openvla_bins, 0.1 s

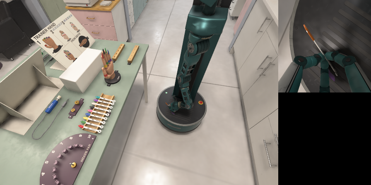R 335 169 1462, -23 35 91, 92 38 8, 0, tips 0 -7 152, 9 5 153, -6 3 152. Base. Camera 1556, -7 -61 -79

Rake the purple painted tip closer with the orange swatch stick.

127 130 127 128 128 128 0 128 128 128 128 128 128 128 128 128 128 128 128
